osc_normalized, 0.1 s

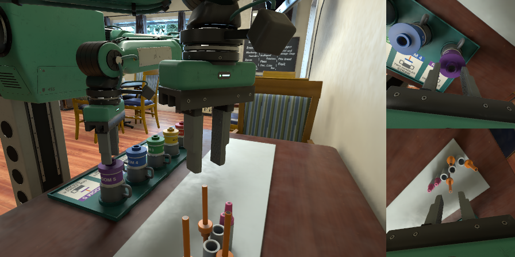R 711 -290 209, 0 1 -100, -53 -85 -1, 29. L 444 -180 122, 0 1 -100, 38 -93 -1, 38. Base. Camera 791 -539 326, -36 89 -28, 93 38 2

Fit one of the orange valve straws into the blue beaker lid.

[-0.002, -0.001, -0.029, 0.000, 0.000, 0.000, 0.47, -0.007, 0.112, 0.024, -0.005, -0.003, 0.000, 0.31, 0.000, 0.000, 0.000]
